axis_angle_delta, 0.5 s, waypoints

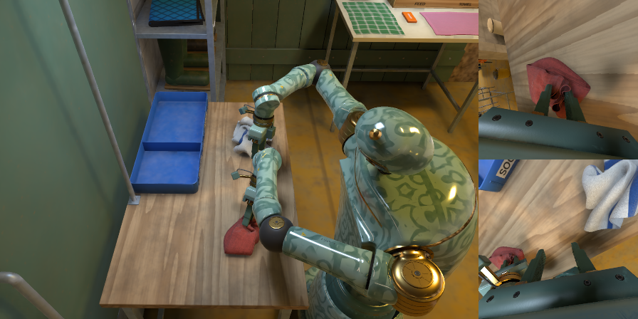R 407 -309 931, 8 15 -99, -45 -88 -17, 51. L 444 -83 836, 28 55 -79, -35 -70 -62, 25. Base. Camera 474 552 1796, 0 -69 -72, -100 -1 1

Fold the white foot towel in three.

right position: -0.1 0.0 -0.1; gripper: 5.0
left position: -0.6 -1.4 0.2; rotation: -0.89 0.46 0.02 7.2; gripper: 2.6
